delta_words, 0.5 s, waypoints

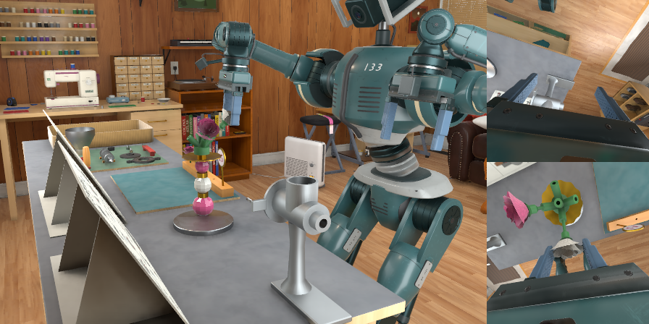R -33 188 1188, -9 100 -4, -34 0 94, 55. L 319 178 880, -17 98 -10, 51 0 -86, 110. Base. Camera 467, 0 25 97, 100 0 0

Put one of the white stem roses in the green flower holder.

R left 11 down 13 near 3 tipaway 0 close 10 L right 0 B500500500
